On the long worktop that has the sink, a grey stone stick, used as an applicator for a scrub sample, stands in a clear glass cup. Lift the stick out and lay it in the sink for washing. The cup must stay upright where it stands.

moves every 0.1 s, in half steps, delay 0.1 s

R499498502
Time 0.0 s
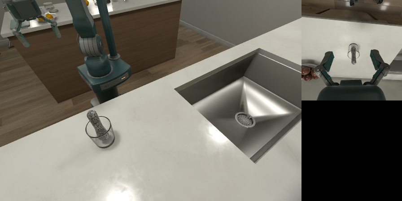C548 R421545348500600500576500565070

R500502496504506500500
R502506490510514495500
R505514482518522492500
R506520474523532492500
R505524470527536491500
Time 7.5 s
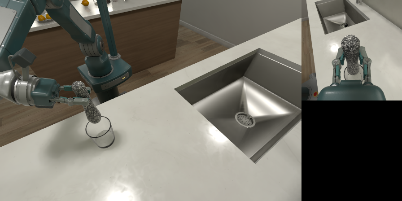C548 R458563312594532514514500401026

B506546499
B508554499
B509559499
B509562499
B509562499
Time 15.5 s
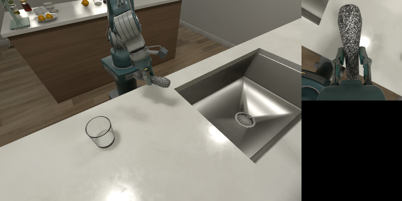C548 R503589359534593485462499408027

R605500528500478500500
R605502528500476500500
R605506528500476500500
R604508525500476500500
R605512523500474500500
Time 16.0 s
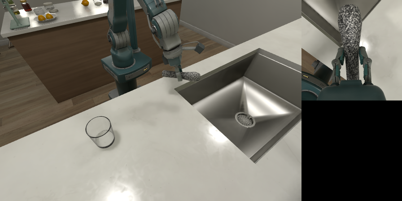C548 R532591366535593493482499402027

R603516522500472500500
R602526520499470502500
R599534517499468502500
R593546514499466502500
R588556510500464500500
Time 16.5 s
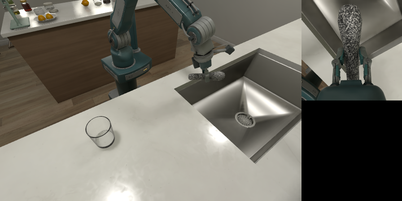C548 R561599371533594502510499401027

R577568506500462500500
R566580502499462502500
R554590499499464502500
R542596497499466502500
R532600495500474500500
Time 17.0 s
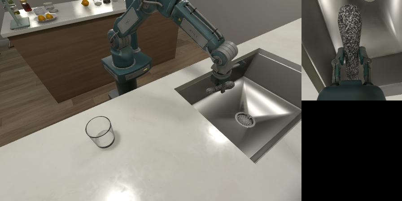C548 R580621372528595513543499410027

R521602495500482500500
R511604498500490500500
R506604500
R503600499
R499590497
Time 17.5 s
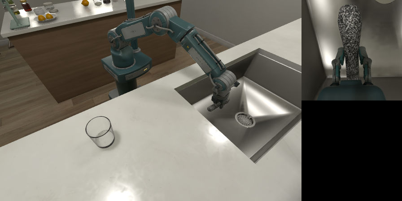C548 R585651372525595516554500416027

R498576499
R498564499
R498548499
R496534500
R496520500
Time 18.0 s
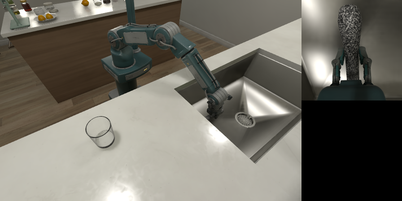C548 R586670372525595516553500415027

R498510499
R498502499
hold
hold
hold
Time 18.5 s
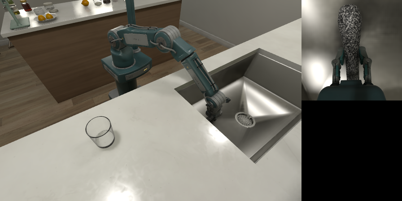C548 R586673372525595516553500415027

hold
hold
R496494499
hold
hold
R498494499
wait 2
R498498499
R498504499
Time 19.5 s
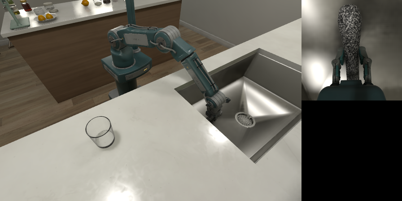C548 R585674371525595516553500415027

R497506501
R497508501
R497508501
R498494499
hold
hold
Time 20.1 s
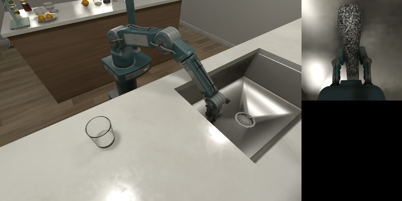C548 R585674371525595516553500415027

hold
hold
hold
R497496501500500500519
hold
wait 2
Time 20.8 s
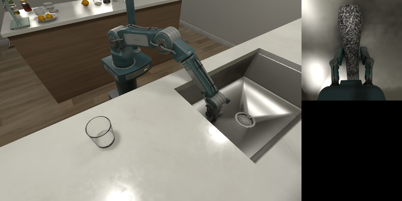C548 R585674371525595516553500415046

hold
hold
R497494501
R497480501
R498462499501500498514
R498440499
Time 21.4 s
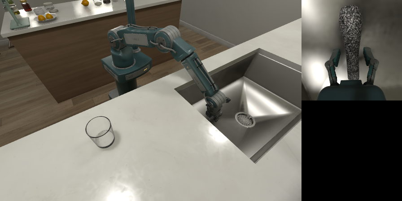C548 R586671371526595516553500415046

R497424501
R497408501
R497404501
R497400501
R497400501
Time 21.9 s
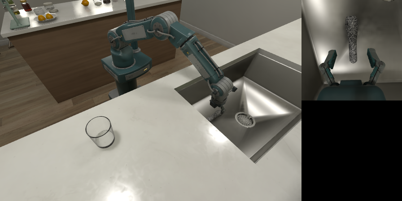C548 R585647372526595516553500415060

R496402500
R496402500
R498400499
R498402499
R497412501
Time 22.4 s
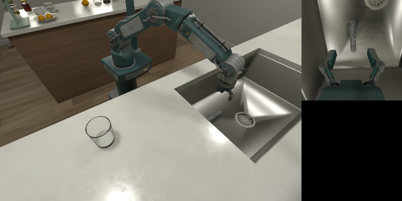C548 R585621371526595516553500415060

R496424500
R497440501
R497458501
R497478501
hold
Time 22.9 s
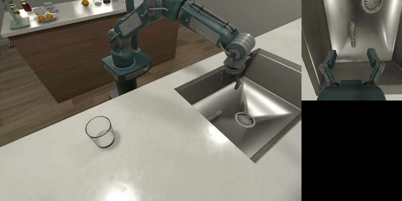C548 R585607372526595516553500415060

hold
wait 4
R496498500
hold
hold
hold
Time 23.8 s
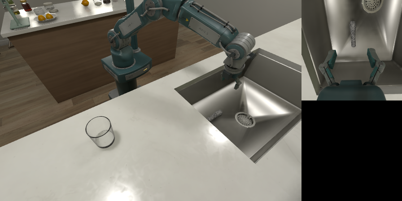C548 R585608372526595516553500415060

hold
hold
hold
hold
hold
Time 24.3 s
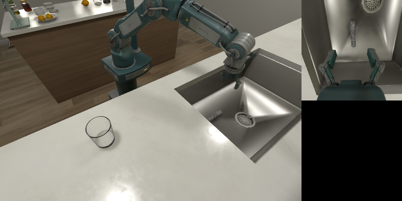C548 R585608372526595516553500415060

hold
hold
hold
hold
hold
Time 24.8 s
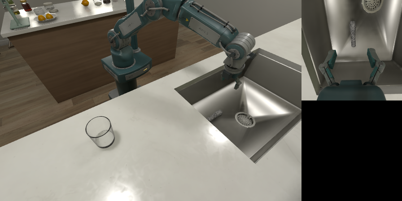C548 R585608372526595516553500415060

done
